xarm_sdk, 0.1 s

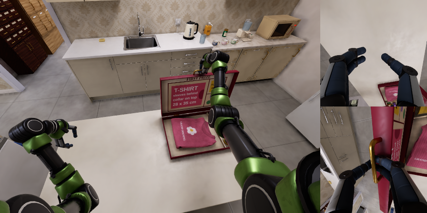R 880 -383 408, 41 3 -91, -91 -6 -41, 0, tips 0 -6 143, 12 2 145, -12 2 145. L 473 442 290, 0 0 -100, 95 -30 0, 35, tips 0 27 145, 12 -26 147, -12 -26 147. Base. Head -6 49. Camera 114 -8 929, 65 -6 -75, -10 -100 0
right.set_servo_cartesian([880.1, -383.1, 407.8, -156.0, -0.2, -86.1])
right.set_gripper_position(0)
right.move_thumb(0.0, -5.9, 142.8)
right.move_index(11.5, 1.7, 144.7)
right.move_middle(-11.5, 1.7, 144.7)
left.set_servo_cartesian([472.6, 442.0, 290.1, 179.9, 0.0, 72.7])
left.set_gripper_position(239)
left.move_thumb(0.0, 26.7, 145.3)
left.move_index(11.5, -25.7, 146.8)
left.move_middle(-11.5, -26.1, 146.9)
base.move(0.0, 0.0, 0.0)
head.move(-5.7, 48.8)

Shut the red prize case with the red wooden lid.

right.set_servo_cartesian([879.3, -383.1, 410.9, -156.0, -0.2, -86.1])
right.move_thumb(0.0, 2.6, 138.5)
right.move_index(11.5, -8.2, 139.8)
right.move_middle(-11.5, -7.3, 140.7)
left.set_servo_cartesian([472.3, 442.1, 290.2, 179.9, 0.0, 72.7])
left.set_gripper_position(242)
left.move_thumb(0.0, 27.0, 145.2)
left.move_index(11.5, -25.9, 146.8)
left.move_middle(-11.5, -26.6, 146.8)
